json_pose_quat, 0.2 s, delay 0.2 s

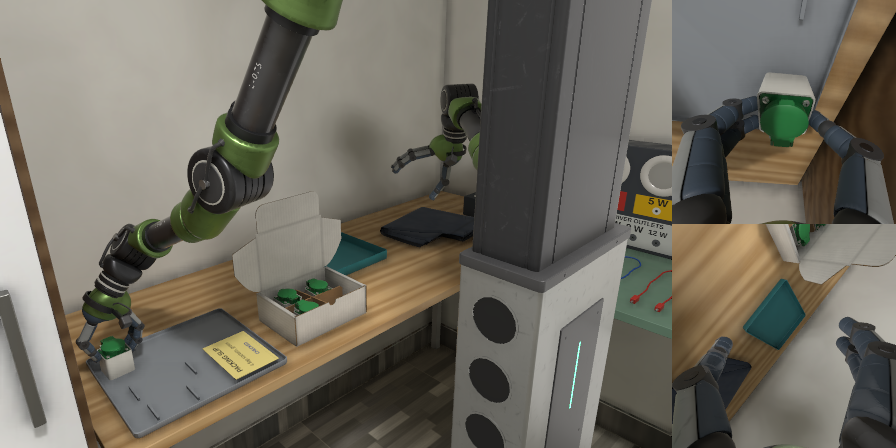R 426 -350 291, 53 41 -74, 37 68 64, 118, tips 0 -68 146, 12 67 147, -12 67 147. L 582 418 55, 17 1 -99, -5 100 0, 50, tips 0 34 145, 12 -33 146, -12 -33 146. Base. Camera -424 635 653, 72 -60 -35, -65 -76 -3
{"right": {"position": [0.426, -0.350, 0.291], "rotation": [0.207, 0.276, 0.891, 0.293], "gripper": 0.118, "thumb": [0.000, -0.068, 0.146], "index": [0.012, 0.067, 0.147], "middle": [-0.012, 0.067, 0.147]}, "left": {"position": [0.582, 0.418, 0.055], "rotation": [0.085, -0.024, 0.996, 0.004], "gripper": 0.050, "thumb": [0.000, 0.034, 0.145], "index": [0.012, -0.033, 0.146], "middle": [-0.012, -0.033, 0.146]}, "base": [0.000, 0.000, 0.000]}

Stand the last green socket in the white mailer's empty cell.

{"right": {"gripper": 0.117, "index": [0.012, 0.066, 0.147], "middle": [-0.012, 0.066, 0.147]}, "left": {"position": [0.581, 0.418, 0.064], "gripper": 0.034, "thumb": [0.000, 0.007, 0.137], "index": [0.012, -0.012, 0.141], "middle": [-0.012, -0.012, 0.141]}}
